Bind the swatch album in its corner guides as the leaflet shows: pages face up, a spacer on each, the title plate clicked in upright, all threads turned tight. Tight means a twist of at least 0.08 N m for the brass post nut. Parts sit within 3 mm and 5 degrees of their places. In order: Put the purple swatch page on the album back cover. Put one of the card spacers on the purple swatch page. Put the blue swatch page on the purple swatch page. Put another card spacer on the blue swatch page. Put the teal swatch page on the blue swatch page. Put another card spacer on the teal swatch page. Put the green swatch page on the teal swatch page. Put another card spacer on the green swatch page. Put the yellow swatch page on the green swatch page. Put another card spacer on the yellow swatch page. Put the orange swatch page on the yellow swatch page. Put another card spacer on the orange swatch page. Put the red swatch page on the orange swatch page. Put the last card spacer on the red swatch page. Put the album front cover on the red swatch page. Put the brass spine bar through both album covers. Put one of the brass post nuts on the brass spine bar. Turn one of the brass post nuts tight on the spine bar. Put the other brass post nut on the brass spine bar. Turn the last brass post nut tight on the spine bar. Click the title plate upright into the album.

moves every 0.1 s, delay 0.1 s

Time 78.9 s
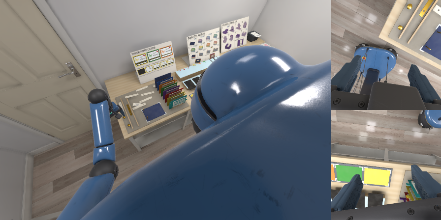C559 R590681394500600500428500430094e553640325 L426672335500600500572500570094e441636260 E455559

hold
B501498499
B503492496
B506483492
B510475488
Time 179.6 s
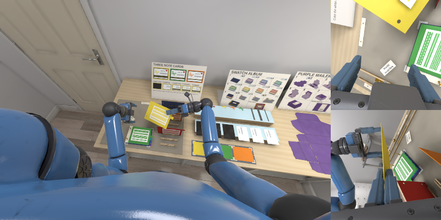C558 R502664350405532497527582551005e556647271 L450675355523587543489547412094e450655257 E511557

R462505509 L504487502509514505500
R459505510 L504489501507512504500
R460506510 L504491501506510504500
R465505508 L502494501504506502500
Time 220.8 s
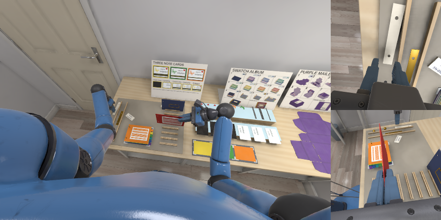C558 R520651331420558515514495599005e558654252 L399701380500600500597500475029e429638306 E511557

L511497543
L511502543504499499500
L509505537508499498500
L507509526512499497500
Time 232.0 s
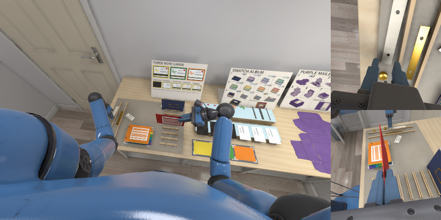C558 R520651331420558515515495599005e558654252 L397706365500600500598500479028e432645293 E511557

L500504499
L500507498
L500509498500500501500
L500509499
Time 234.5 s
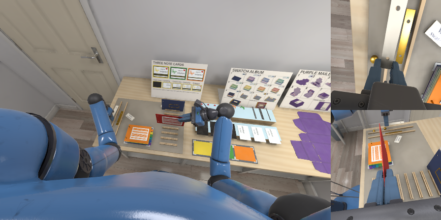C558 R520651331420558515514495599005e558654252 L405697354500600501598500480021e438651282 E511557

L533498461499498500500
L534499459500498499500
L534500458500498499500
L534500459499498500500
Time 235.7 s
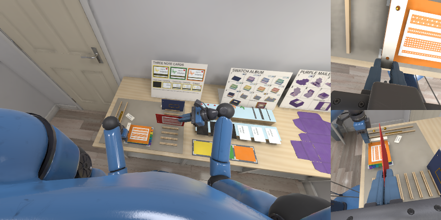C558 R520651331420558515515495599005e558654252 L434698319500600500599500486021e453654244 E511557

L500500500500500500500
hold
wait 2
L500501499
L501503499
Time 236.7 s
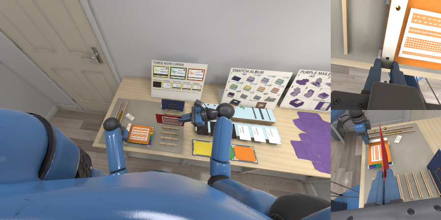C557 R520651331420557515514495599005e558654252 L434700319500600501599500485021e454654243 E511557

L500513500
L500513500
L500511500
L500510499
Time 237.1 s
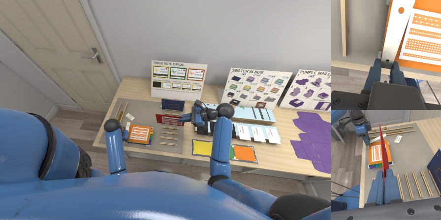C557 R520651332420557515515495599005e557654253 L434702320500600503599500485021e454654242 E511557

L500509499497500500510
L500505498498500500506
L500501498499500500500
hold
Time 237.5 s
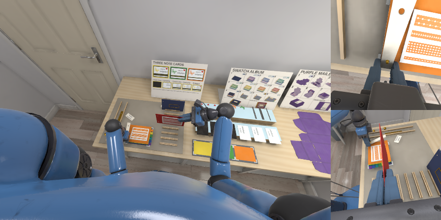C558 R520651331420558515514495599005e558653252 L434704319500600501599500485031e454654242 E511557

hold
hold
hold
hold
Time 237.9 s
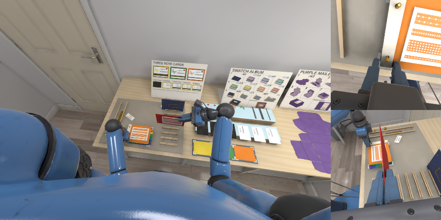C558 R520651331420558515515495599005e558654252 L434704319500600500599500485027e454654242 E511557

hold
hold
hold
R499501502497500501500 L500494500
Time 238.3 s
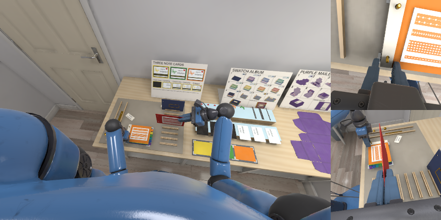C558 R520651331420558515515495599005e558654252 L434704319500600500599500485027e454654242 E511557

R497502504494501502500 L500489501500501500540
R494503506490503504500 L501485504502505500540
R492504509486505505500 L503483507503509499540
R491504510484506505500 L504486510504513499540
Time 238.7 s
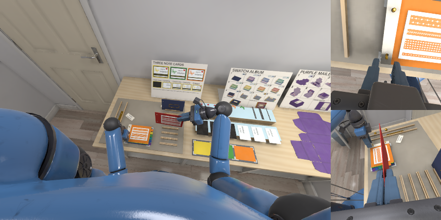C558 R518652333417555510518508598005e558653254 L434699320500600502598500480027e454654243 E511557

R490504510483506505500 L504490513505516499540
R490505510483505505500 L505491514505517499540
R491505510484505505500 L505491515506517499540
R491504510484506506500 L505491514506518499529
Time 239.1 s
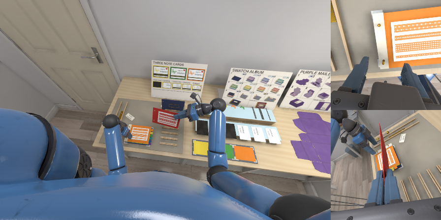C558 R514655338414550504524534591005e558652260 L437694326503600509590501457073e453654245 E511557

R491504511484506506500 L505490513506518500500
R491504511483505505500 L505490513506517501500
R491505510483505505500 L506490513507517501500
R490504511484506505500 L506489513507517501500
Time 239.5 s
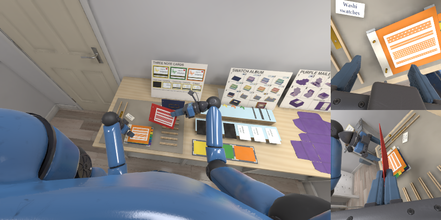C558 R510657343410543499527559577005e558650265 L439690332507598517575507434094e452655247 E511557

R490504511484506505500 L505489513506517501500
R491504510485505505500 L506489513507517501500
R493504509486505504500 L506489512507517501500
R495502507490504503500 L506489512507517502500
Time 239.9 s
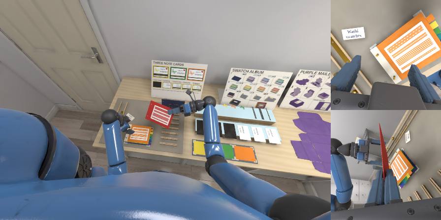C558 R505659348406535497527577558005e557648270 L442685338511596525555515418094e452655249 E511557

R497501503494502502500 L506488512507516503500
R499500501 L506488511507516503500
L506488511507517502500
L507488511508517503500
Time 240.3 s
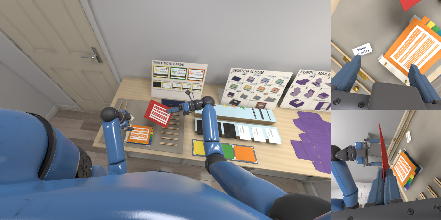C558 R504659349405532497526582550005e557647272 L444680343514594532532527409094e451655252 E511557

L507488510508516503500
L506487510508516503500
L506486510508515504500
R497500500 L507487510508515504500
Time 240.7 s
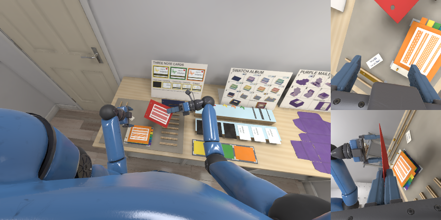C558 R504659349405532497526582551005e557647272 L448673349519590540503540409094e450655254 E511557

R493501501 L507487510508516504500
R483502504 L507487509509516505500
R472504507 L506487509509515505500
R464505508 L506487509508515505500
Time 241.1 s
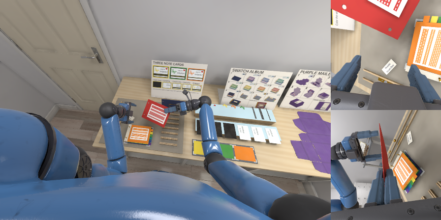C558 R499660351405532497526582551005e555647272 L450669352523586546481550415094e450655256 E511557

R460505509 L506487508508514505500
R459505510 L505490505506510503500
R462505509 L503494503504506502500
R471504506 L502497502502503501500
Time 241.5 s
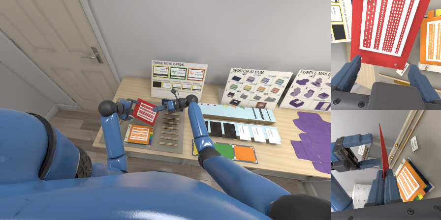C558 R479663355405532496526582551005e548643279 L453664356526582550462557427094e450655258 E511557

R482503504
R492501502
hold
hold
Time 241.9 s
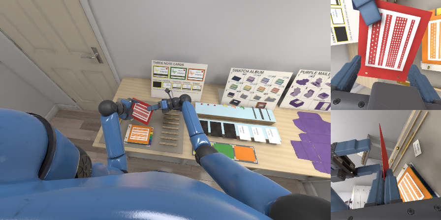C558 R474664357405532497526582551005e546642280 L453663356527582550462557427094e450655258 E511557

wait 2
L500502501
L501506503501501500500
L503509506501501499500
L503511507501501499500
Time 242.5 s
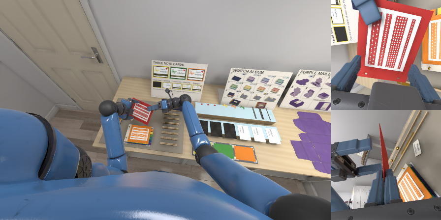C558 R474664357405532497526582551005e546642280 L454665357527582551461558428094e450655258 E511557

L502508506
L502506503
hold
L501501500
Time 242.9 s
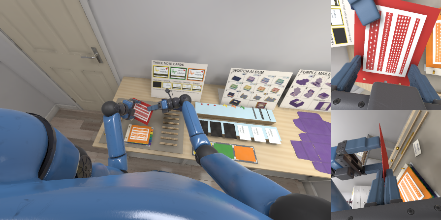C558 R474664356405532497526582551005e546642280 L455668359528581551461559429094e450655258 E511557

L500500500500500500476
hold
hold
hold
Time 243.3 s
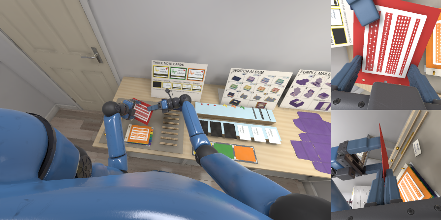C558 R474664357405532497526582551005e546642280 L455669359528581551461559429088e450655258 E511557

hold
hold
R500499500500500500517
hold
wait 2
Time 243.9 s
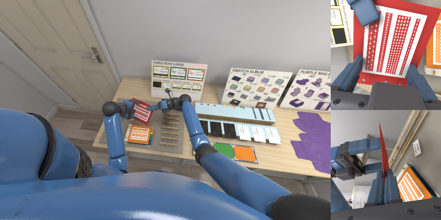C558 R474664357406533497527582551019e546642280 L455669359528581551461559429087e450655258 E511557

hold
hold
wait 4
R505498500
R514495500
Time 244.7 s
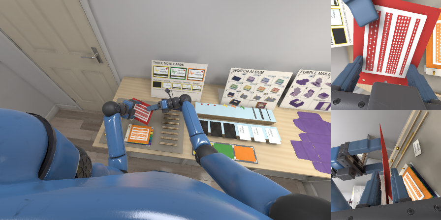C558 R475664357405533497526582551022e546642280 L455669359528581551461559429087e450655258 E511557

R523493501501499500500 L500503497498499500500
R532492503503498499500 L499510493495497501500
R536494507506497496500 L498517488491496502500
R535498510510495494500 L496522483487494502500
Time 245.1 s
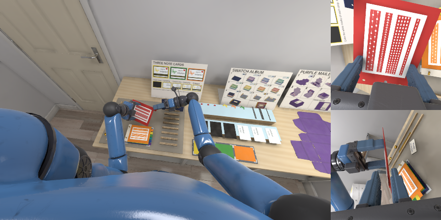C558 R488660358407535496527579555022e551642281 L454673356525585546463552423087e450655257 E511557

R533502512513493492500 L495525480484492503500
R532503513513493491500 L494525478484492504500
R532503513514493491500 L493522477484492505500
R532504513515492491500 L493521476484492506500
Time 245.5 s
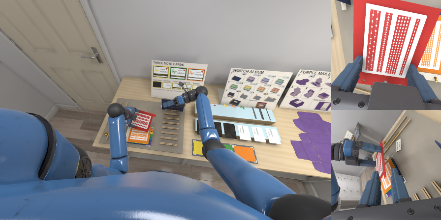C558 R501661363411546495530564570022e554640285 L452683348517594529470533410087e450655256 E511557

R533504513514492491500 L493519476485491506500
R533503514514492491500 L493517475486491506500
R533504514514493491500 L494516477487492506500
R533504514514493491500 L495516481490493506500
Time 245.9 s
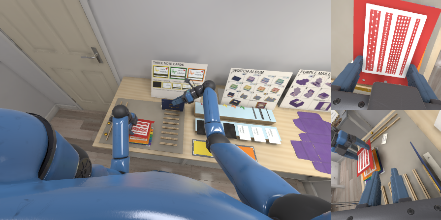C558 R518664370420560497527540588022e559635292 L448692336504600506482507402087e450655255 E511557

R532503514514492490500 L496514488493496504500
R532503514514493490500 L498511494
R532503515515493491500 L499507498499499500500
R532504514514493492500 L500503499
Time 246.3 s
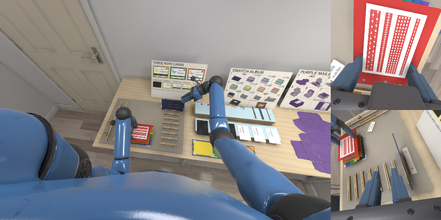C558 R531665375429570502522519596022e562632295 L447697333500600500486500401087e450655255 E511557

R527508512512494493500
R519514509509495494500
R510518506505497496500 L500500500
R502518503
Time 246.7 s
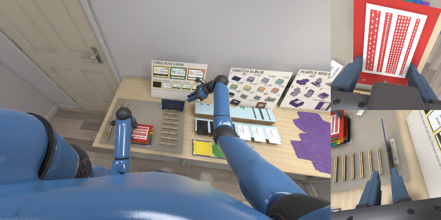C558 R541671380436576508513501599022e566630297 L447698333500600500487500401087e450655255 E511557

R499513501
R499507500
hold
hold
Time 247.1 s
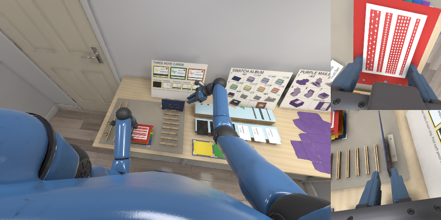C558 R541675380436576508513501599022e566630297 L447698333500600500487500401087e450655254 E511557

hold
R498502501501500500500
R495505502
R492510503 L499501500500501500500
R489513504500501499500 L499503500
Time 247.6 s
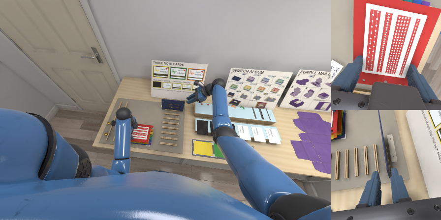C558 R540677381436576509513500599022e565629297 L447698333500600500486500401087e450655255 E511557

R487515504 L500505500
R486515503501500500500 L500507500
R487515502 L500508500
R488514501 L500508500
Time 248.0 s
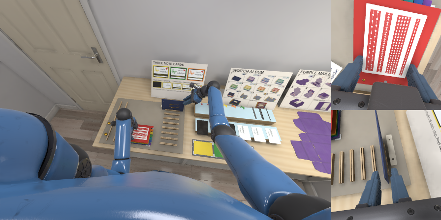C558 R535683383436577509514500599022e563629298 L447700333500600500486500401087e450655254 E511557

R491510500 L500506500
R495506500 L500503500
R498503500 L500501500
hold
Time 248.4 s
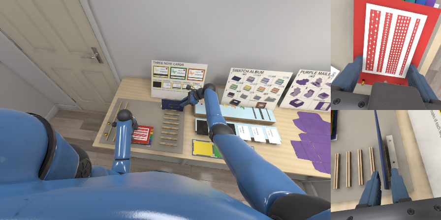C558 R531687383436577509514499599022e561628299 L447703333500600500486500401087e450655254 E511557

hold
R500500500500500500478 L500500500501500500510
hold
hold
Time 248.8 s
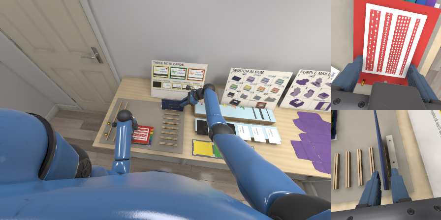C558 R531688383436577509514499599022e561628299 L447703333500600501486501401087e450655253 E511557

hold
hold
hold
hold
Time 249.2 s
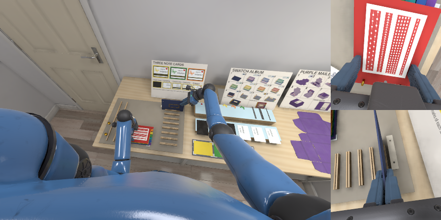C557 R531688383436577509514500599007e561628300 L447703333500600501486501401094e450655254 E511557

hold
hold
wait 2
R500496501 L501495501
R501491501 L503490504500500500460
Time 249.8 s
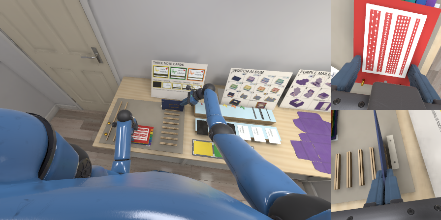C558 R531688383436577509514500599006e561628300 L447703333500600501486501401094e450655254 E511557

R503483501 L511488513500500500460
R506475501 L519489523499500500460
R511468500 L526494533
R516463499 L530498540500500500460
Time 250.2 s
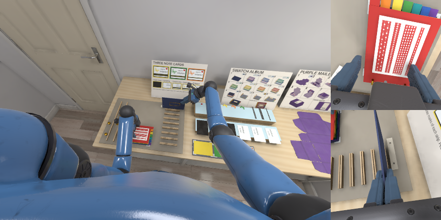C557 R532681383437577510514499599006e562629298 L452698339500600500486500401086e450655260 E511557

R519461499 L532500542500500500461
R520460498 L533500542
R521461497 L533499542
R521465497 L533499542
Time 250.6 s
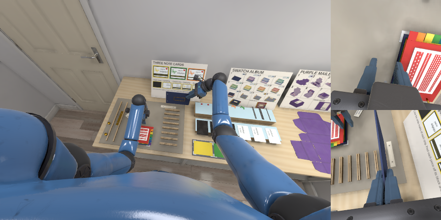C558 R540664382437577510514499599006e565629298 L466698357499600499486499401032e454652279 E511557

R521474498 L532500542
R519484498500499500500 L532500542
R513493499 L532500542
R506498499 L531501540
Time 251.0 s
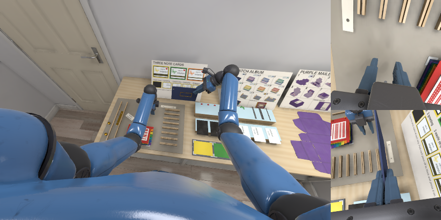C558 R549652381437577509513499599006e570626300 L481699375499600499486499401032e461644299 E511557

L527507535
L521512528
L514514518
L507513511
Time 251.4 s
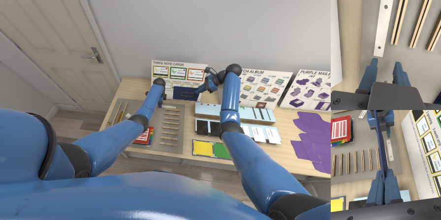C558 R550652381437577509513499599006e570626300 L493702391499600499486499401032e469630316 E511557

L503508505
hold
hold
hold
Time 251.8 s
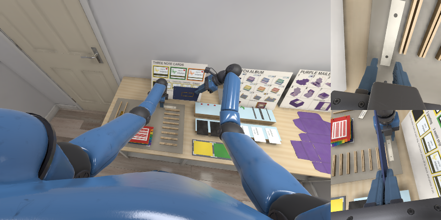C558 R550652381437577509513499599006e570626300 L495705394500600500486500401032e471625321 E511557

hold
L500500500
L501501500
L502502499
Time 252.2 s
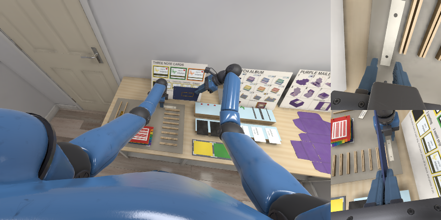C558 R550652381437577509513499599006e570626300 L495705394500600500486500401032e471625321 E511557

L502502499
L502505499
L501507500
L501509500
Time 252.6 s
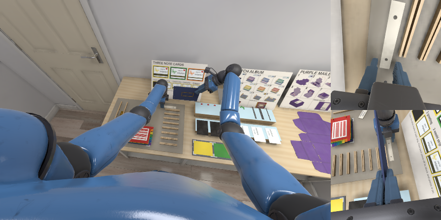C558 R550652381437577509513499599006e570626300 L496708393500600500486500401032e472625321 E511557

L500509500
L500507500
L500503500
L500501499
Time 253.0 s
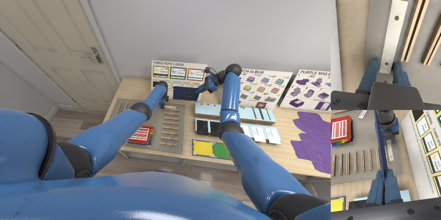C558 R550652381437577509513499599006e570626300 L496711394500600500486500401032e473621324 E511557

L500501499500500500468
hold
hold
hold
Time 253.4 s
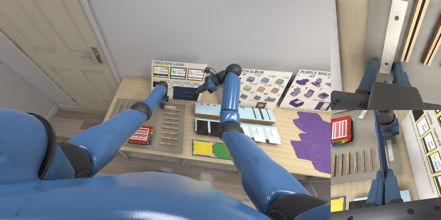C558 R550652381437577509513499599006e570626300 L496711394500600500486500401032e473621324 E511557

hold
hold
hold
hold
L499498499
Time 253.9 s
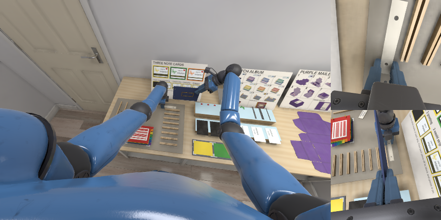C558 R550652381437577509513499599006e570626300 L496711394500600500486500401021e473621324 E511557

L499493499500499500500
L497484496500497500500
L493477492500494500500
R500499499 L487474485500489500500
